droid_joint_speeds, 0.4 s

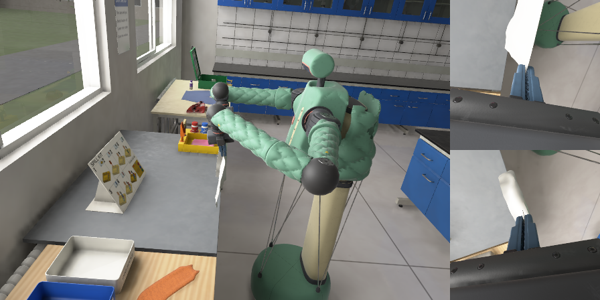R joints 82 29 -71 124 101 -90 7, 535 68 374, -18 27 -95, -98 0 19, 2. L joints 100 77 -90 128 115 -91 -36, 534 351 372, -19 -26 -95, -98 0 20, 3. Torso joints 760. Base. Camera 544 1641 978, -1 -91 -42, -100 -2 8

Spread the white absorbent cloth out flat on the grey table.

[-0.01, 0.07, 0.03, 0.18, 0.04, 0.01, 0.11, 1.00, -0.01, 0.05, 0.05, 0.17, 0.03, 0.03, 0.12, 1.00, 0.000, 0.000, 0.000, 0.000]
